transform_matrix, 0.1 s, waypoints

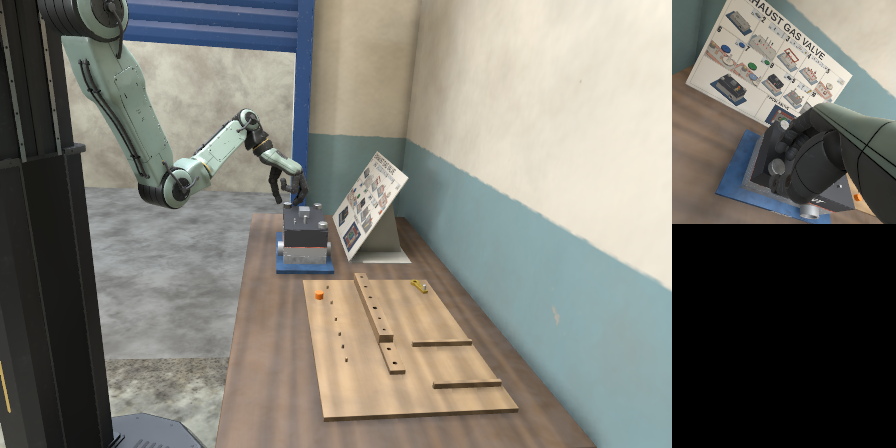R 305 522 947, 4 1 -100, 98 18 4, 33, tips 18 30 148, 31 82 149, 8 82 150, -13 49 75. Base. Camera 748 -782 1343, -20 92 -32, 97 23 7
matrix: -0.179 0.983 0.036 0.305 0.984 0.179 0.012 0.522 0.005 0.037 -0.999 0.947; gripper: 0.033; thumb: 0.018 0.030 0.148; index: 0.031 0.082 0.149; middle: 0.008 0.082 0.150; ring: -0.013 0.049 0.075
base: 0.000 0.000 0.000

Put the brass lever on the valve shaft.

matrix: -0.190 0.981 0.033 0.305 0.982 0.190 0.008 0.522 0.001 0.034 -0.999 0.953; thumb: 0.019 0.030 0.148; index: 0.031 0.082 0.150; middle: 0.008 0.081 0.150; ring: -0.013 0.049 0.078
base: 0.000 0.000 0.001
